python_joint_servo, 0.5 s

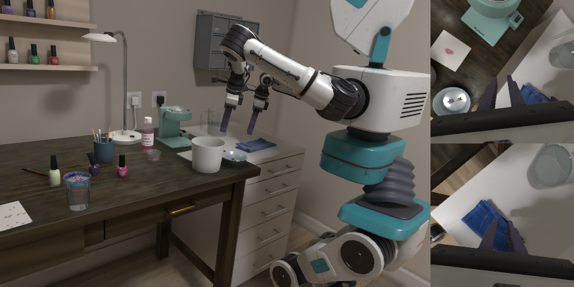R joints 74 9 -63 62 -120 94 3, 606 -55 44, 15 7 -99, 68 -73 5, 26. L joints 118 32 -125 94 -78 58 -77, 559 165 98, 27 -6 -96, 70 -67 25, 26. Torso joints 246. Camera -372 1031 438, 71 -63 -31, -64 -76 10
right.servo_j([1.284, 0.159, -1.099, 1.082, -2.091, 1.633, 0.046])
right.gripper.move(0.026)
left.servo_j([2.066, 0.558, -2.190, 1.649, -1.361, 1.010, -1.337])
left.gripper.move(0.026)
torso.move(0.246)

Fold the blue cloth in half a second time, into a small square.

right.servo_j([1.286, -0.045, -1.124, 1.010, -2.239, 1.704, 0.691])
left.servo_j([2.166, 0.934, -2.157, 2.026, -1.739, 1.121, -1.693])
